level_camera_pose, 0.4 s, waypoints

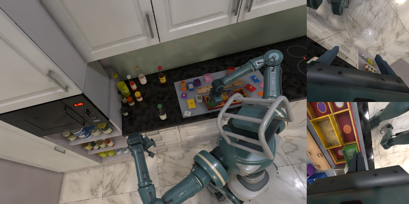R 224 1035 615, 0 100 0, 13 0 -99, 2. L -241 913 264, 0 100 0, -81 0 -58, 110. Base. Camera 1118, -18 82 54, 98 21 0
R556759404500600500513500401002 L440728316500600500419500442110 B500500500

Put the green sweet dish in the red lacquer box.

R555760404500600500513500401000
